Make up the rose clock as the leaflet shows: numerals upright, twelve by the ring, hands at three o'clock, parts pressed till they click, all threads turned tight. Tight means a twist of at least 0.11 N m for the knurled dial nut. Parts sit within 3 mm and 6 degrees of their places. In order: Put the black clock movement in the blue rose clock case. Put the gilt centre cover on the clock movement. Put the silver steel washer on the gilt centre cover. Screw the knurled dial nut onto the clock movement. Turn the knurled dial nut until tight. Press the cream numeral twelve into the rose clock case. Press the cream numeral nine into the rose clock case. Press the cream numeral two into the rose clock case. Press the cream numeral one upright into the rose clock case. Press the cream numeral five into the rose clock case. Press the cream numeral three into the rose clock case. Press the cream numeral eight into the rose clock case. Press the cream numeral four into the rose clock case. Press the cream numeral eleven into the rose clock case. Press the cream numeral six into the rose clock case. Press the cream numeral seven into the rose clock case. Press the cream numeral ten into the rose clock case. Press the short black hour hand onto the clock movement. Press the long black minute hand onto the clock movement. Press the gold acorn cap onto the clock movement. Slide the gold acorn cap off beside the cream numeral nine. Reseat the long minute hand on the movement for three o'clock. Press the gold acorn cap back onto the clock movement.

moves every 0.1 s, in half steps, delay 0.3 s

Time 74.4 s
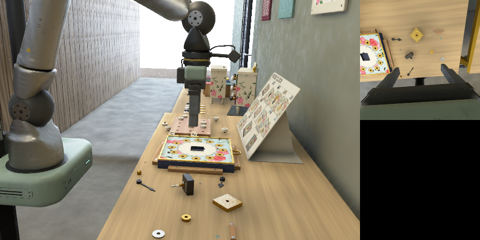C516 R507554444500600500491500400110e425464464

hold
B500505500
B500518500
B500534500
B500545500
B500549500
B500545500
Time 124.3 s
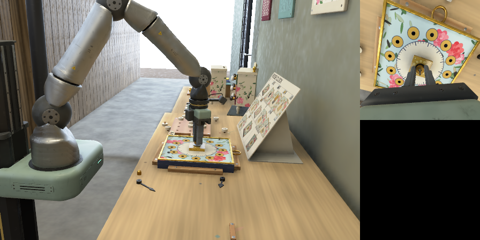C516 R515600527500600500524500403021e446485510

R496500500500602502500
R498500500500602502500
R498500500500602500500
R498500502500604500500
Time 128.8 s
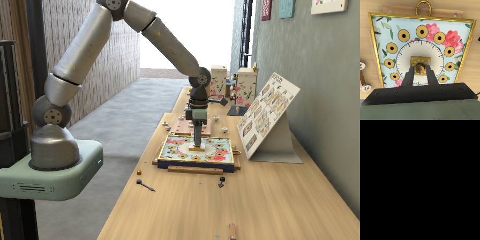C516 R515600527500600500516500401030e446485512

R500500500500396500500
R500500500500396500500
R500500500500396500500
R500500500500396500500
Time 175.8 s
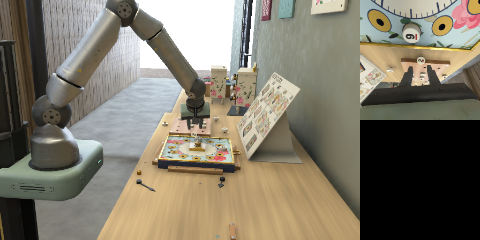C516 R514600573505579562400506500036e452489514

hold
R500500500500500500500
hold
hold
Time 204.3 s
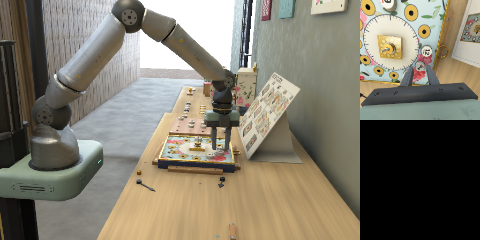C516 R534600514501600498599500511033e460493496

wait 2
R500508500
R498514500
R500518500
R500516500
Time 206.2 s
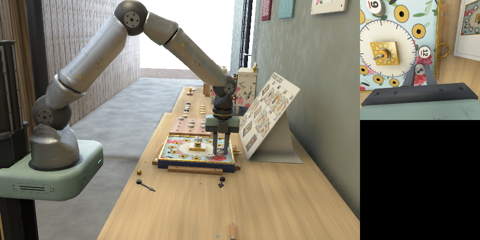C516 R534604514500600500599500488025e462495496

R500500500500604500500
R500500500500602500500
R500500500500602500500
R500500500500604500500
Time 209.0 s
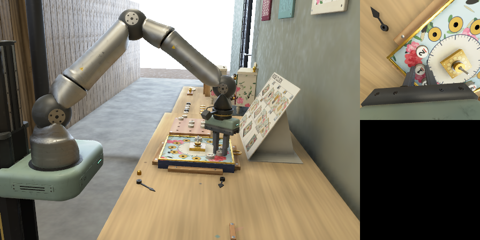C516 R534605514500600500422500563025e458499529

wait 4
R500494500500500500510
R500494500500500500508
hold
hold
R500496502
R498486506500498500500
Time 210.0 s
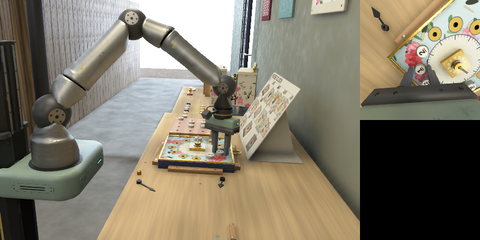C516 R534604514500600500422500563033e458499529

R494480524500490500500
R486480551500478500500
R479484581500466500500
R473490604500456500500
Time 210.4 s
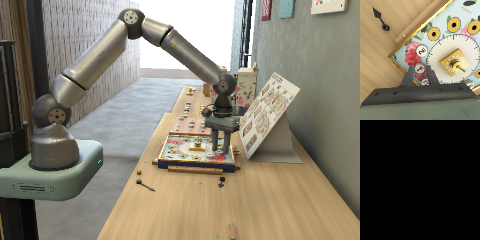C516 R534603514500600500422500562033e457498529

R472492616500450500500
R470494620500450500500
R470498620500450500503
R470500620500450500500e481508537
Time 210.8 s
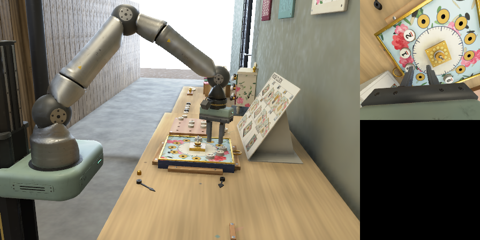C516 R530599530500600500409500542033e451496532

R470502620502450500500e483514539
R468504620502450502500e489516535
R470506616500450500500
R470508618500450500500
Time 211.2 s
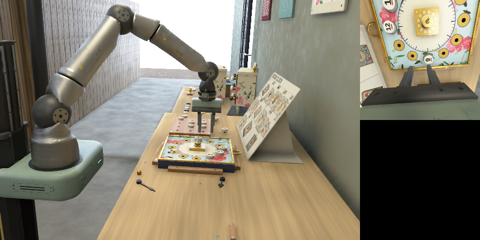C516 R523598557501600500400501504036e446496539

R470510614500452500500
R473514606500456500500
R479516585502464500500
R488518553502478500500
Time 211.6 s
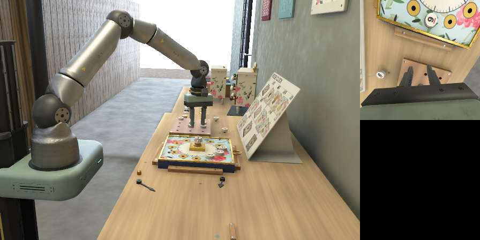C516 R517599583500600500406500466036e444500548

R494514524500490500500
R497508510500496500500
R500502502
hold
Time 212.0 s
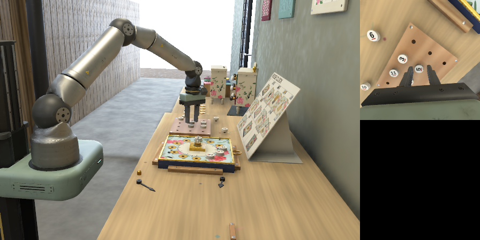C516 R512603601500600500418500442036e445507554

hold
hold
R502508500
R504516500
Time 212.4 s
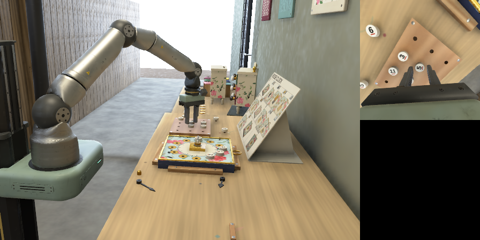C516 R512604603500600500419500441036e445507555

R504522500
R502518500
R500512500
hold
hold
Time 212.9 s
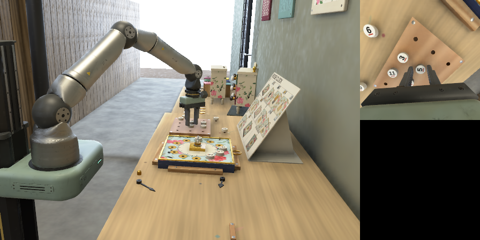C516 R512607603500600500419500441036e446509556

R500500500500500500464
hold
hold
hold
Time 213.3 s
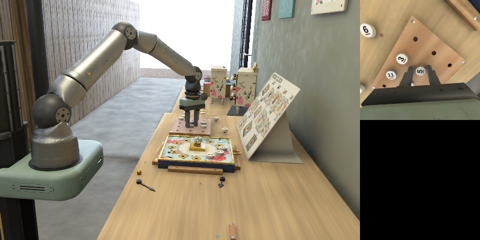C516 R512608603500600500419500441036e446509556

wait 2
R500486500
R501472494
R494464471500504500500
R489466443500510500500
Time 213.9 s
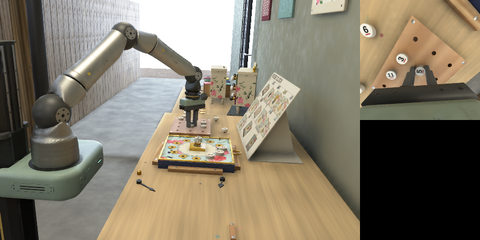C516 R512608603500600500419500441025e446509556

R481470412500516500500
R477476392500520500500
R476484384500520502500
R476488384500520502500
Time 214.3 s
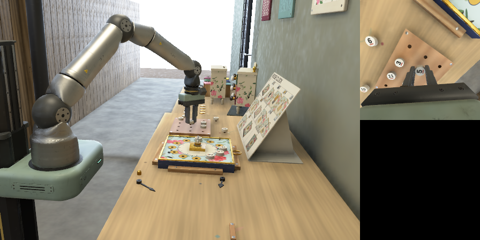C516 R511601594500600500416501445025e443503552

R478492384498520500500
R476494384498520500500
R476498384498520500500
R476500384500520502500
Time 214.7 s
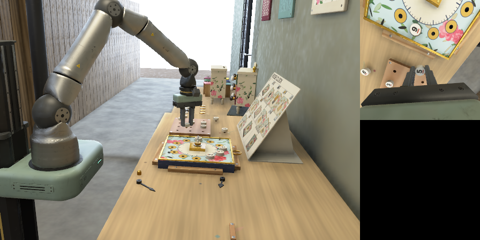C516 R505597568500600501409500459025e437490539

R476502384500520502500
R476504384500520500500
R477508392498520500500e485484465
R480510406498518500500e490490475
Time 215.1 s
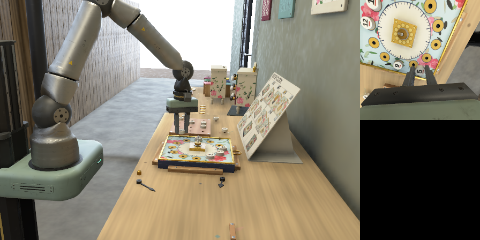C516 R500597543500600501404500473025e432482526

R487514435498512500500
R493512461500506500500
R497508484
hold
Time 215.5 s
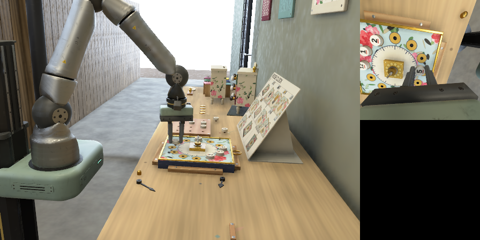C516 R495599521500600500401500487025e429479518

hold
hold
hold
hold
hold
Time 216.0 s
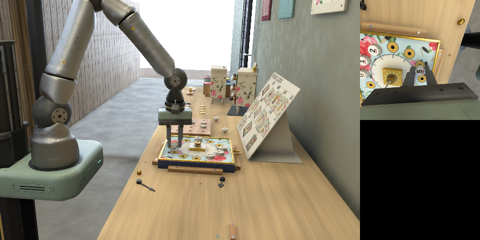C516 R494600517500600500401500488025e430478516

R500508498
R500516496500502500500
R500518496
R500516498
R500510500
R500504500
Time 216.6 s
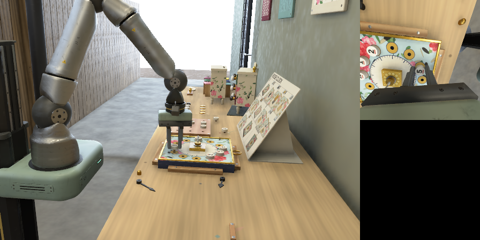C516 R494602517500600500401500489025e431479517

hold
hold
R500504500
R500508500
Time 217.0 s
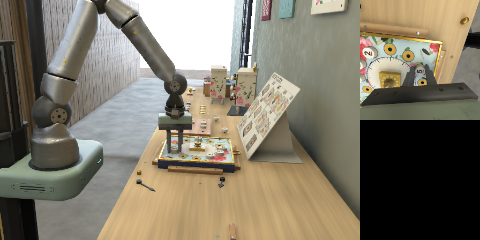C516 R494604517500600500401500489025e432480518

R500512500
R500516500
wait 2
R500508500
R500500500
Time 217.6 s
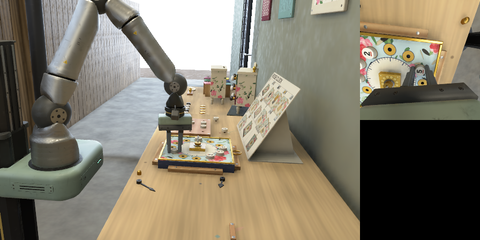C516 R494605517500600500401500489025e433480518

R500498500
R500496500
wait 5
R500496500500500500510
R500496500500500500508
hold
hold
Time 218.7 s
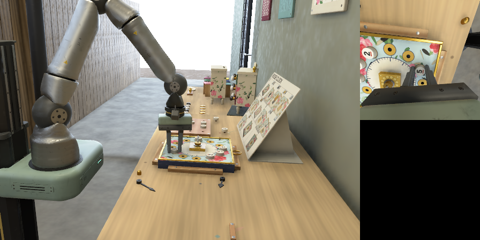C516 R494605517500600500401500489025e433480518

R500494502
R502484504
R508480521
R518482550
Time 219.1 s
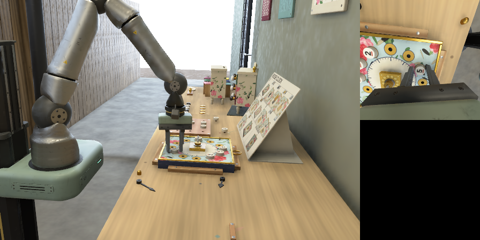C516 R495604517500600500401500489033e432480518

R528486579
R536490599
R541492612
R542496616
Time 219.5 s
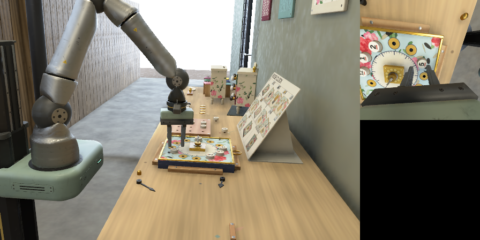C516 R497600522500600500401500489033e431479519

R543498614
R543500614
R541502614500500500503
R543504612
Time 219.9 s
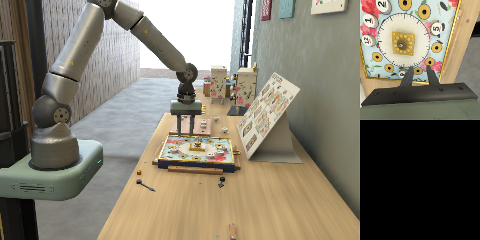C516 R505598545500600500401500489033e435485530

R543506614
R543506614
R539510610
R538516600
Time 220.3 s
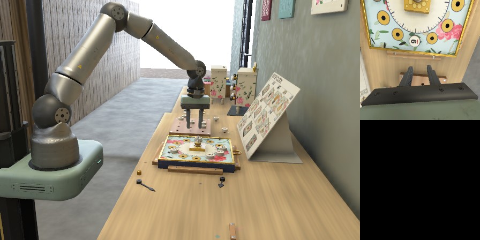C516 R515599570500600499401499489036e441495543

R532518579
R520518550
R510512525
hold
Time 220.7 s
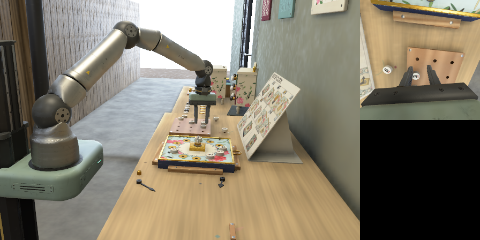C516 R523601594499600499401499489036e449511554

hold
hold
R500500500
hold
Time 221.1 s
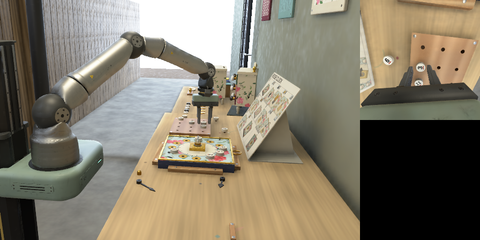C516 R526604601500600499401500489036e452517558

hold
R498510500
R496518500
R496520502
R500518502
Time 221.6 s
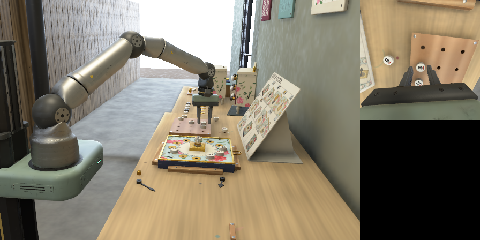C516 R526604601500600500401500489036e452517558

R500512500
hold
hold
R500500500500500500464
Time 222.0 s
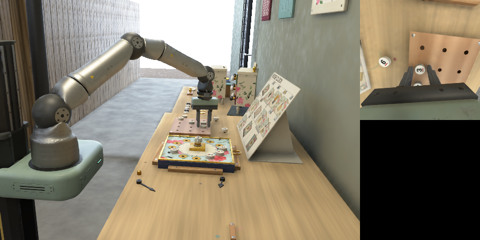C516 R526608602500600500401500489036e453518558

hold
hold
hold
hold
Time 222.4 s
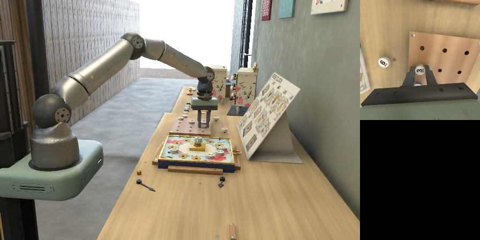C516 R526608602500600500401500489025e453518558

hold
R500486500
R500470496e490488499
R499444484
R497426466
R493424435500502500500
R489434413500504500500
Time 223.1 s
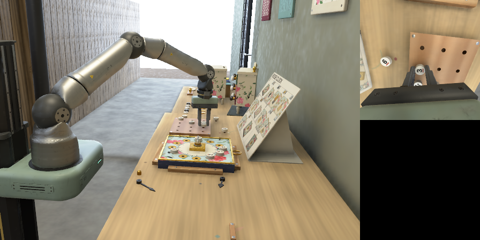C516 R526605601500600500401500489025e452517558

R487448397500504500500
R487462391500504502500
R485472388500504502500
R485480386498504500500
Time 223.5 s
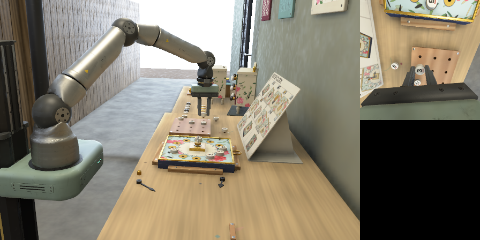C516 R524590588500600500400500491025e446504550

R486486384498504500500
R485494386500504500500
R486500384500506500500
R486504384
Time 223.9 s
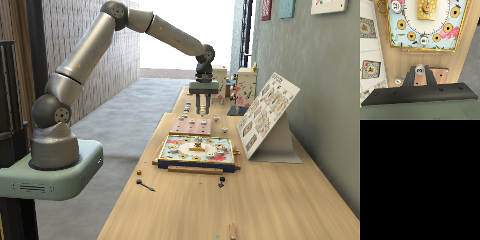C516 R521583564500600500400500494025e441491537

R488512385498504502500
R487520387
R485530388500504500500
R487540395500506500500e510500477
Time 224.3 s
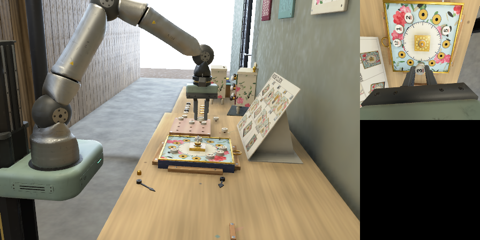C516 R518583538500600501400501497025e437484526

R489552411
R492560433
R495550459
R497536484
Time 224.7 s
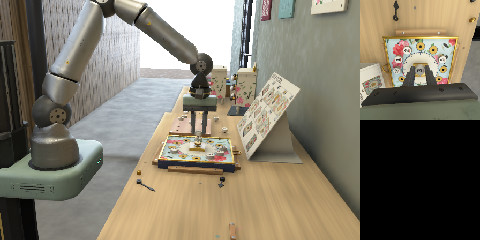C516 R514589514500600501400500501025e438482518

R500518496500502500500
hold
hold
hold
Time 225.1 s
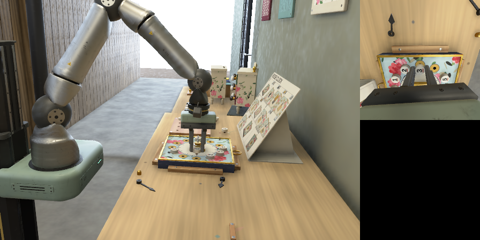C516 R513600504500600500400500501025e444485517

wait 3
R500508502
R500516502
R500520500
R500518500
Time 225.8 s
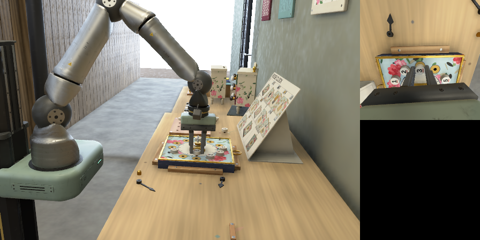C516 R513601504500600500400500502025e444485517

R500514500
R500510500
R500512500
R500516500
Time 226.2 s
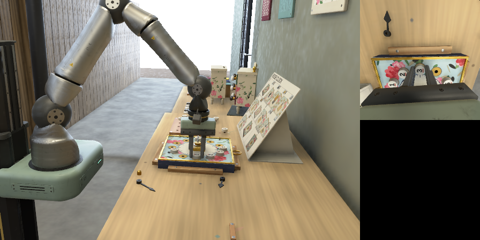C516 R513604504500600500400500502025e446487518

hold
R500514500498498500500
R500508500
R500500500500500500500
R500498500
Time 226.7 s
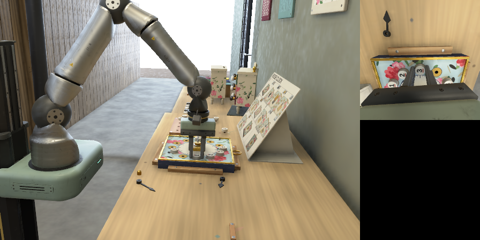C516 R513605504500600500400500502025e447487518

R500496500
hold
hold
hold
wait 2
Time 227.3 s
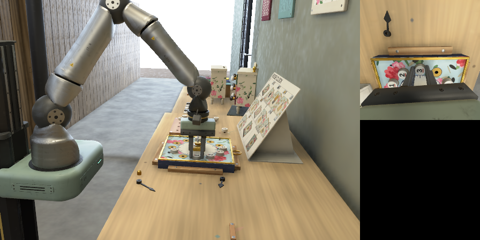C516 R513605504500600500400500502025e446487518

R500496500500500500510
R500496500500500500508
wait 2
R500494502
R500480504
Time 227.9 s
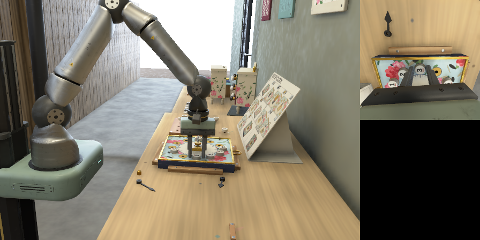C516 R513604504501600500400501502033e446486518

R500468522
R500464552
R499466582
R499472604
